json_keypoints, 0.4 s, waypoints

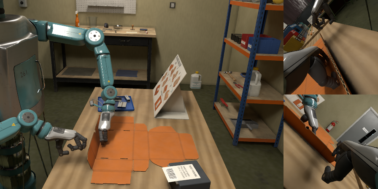R 342 -151 54, 32 3 -95, 94 11 32, 26, tips 16 18 106, 16 75 107, 6 43 74. L 426 26 -1, 1 -1 -100, -3 100 -1, 26, tips 16 -18 106, 16 -75 107, 6 -44 74. Base. Camera 596 -995 657, 0 93 -38, 100 2 4
{"right": {"points": [303.5, -154.9, 167.9, 320.2, -153.3, 46.9, 363.4, -148.3, 61.7], "thumb": [16.4, 18.3, 106.2], "index": [16.3, 75.0, 107.3], "middle": [6.2, 43.4, 74.3]}, "left": {"points": [425.1, 26.8, 118.7, 425.1, 48.9, -1.5, 426.5, 2.5, -1.1], "thumb": [16.4, -17.9, 106.4], "index": [16.3, -75.0, 107.1], "middle": [6.2, -43.6, 74.3]}, "base": [0.0, 0.0, 0.000]}

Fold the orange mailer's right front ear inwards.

{"right": {"points": [316.8, -165.5, 136.0, 335.5, -163.6, 15.2, 378.9, -158.6, 30.9], "thumb": [16.3, 18.2, 106.2], "index": [15.7, 75.6, 107.2], "middle": [6.3, 43.5, 74.5]}, "left": {"points": [424.4, 26.3, 107.7, 423.7, 48.9, -12.3, 425.1, 3.4, -12.2], "thumb": [16.4, -18.4, 106.7], "index": [16.2, -75.1, 107.5], "middle": [6.0, -43.6, 74.8]}, "base": [-0.1, 0.1, 0.000]}
